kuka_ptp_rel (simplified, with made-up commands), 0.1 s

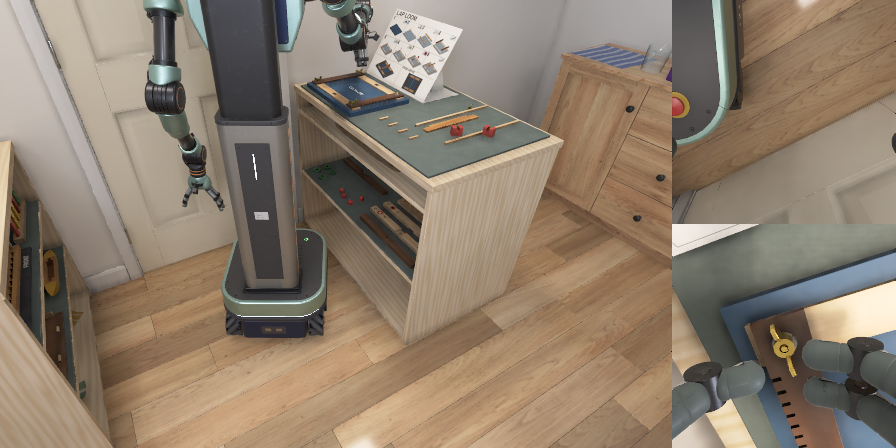R joints 43 13 58 10 -101 158, 618 -355 876, 0 0 -100, -97 -26 0, 20, tips 0 -19 130, 12 18 131, -12 18 131. L joints -32 4 66 0 -35 -89, 80 286 489, 0 6 -100, 3 100 6, 126, tips 0 75 145, 12 -74 147, -12 -74 147. Torso joints 737. Base. Camera -1280 -248 1480, 78 0 -62, 0 -100 0

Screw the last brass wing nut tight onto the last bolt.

R: PTP_REL {A1 0.10, A2 0.08, A3 0.72, A4 0.07, A5 -0.81, A6 0.08}
R: GRIP(20.9)
R: SET_middle({middle_x 0.0, middle_y 1.3, middle_z 0.1})
